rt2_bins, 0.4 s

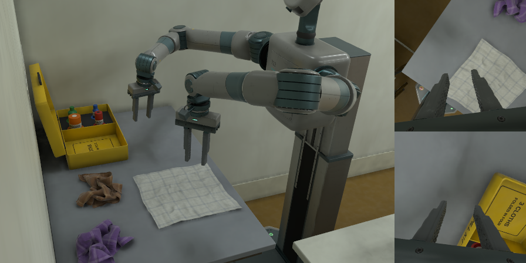R 540 -403 161, 5 -15 -99, 98 21 2, 54. L 519 160 287, 1 0 -100, 73 -68 0, 44. Base. Camera 973 1223 1045, -34 -80 -49, -93 37 4

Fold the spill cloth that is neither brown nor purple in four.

0 84 185 127 138 132 110 147 92 118 87 127 128 173 167 128 128 128
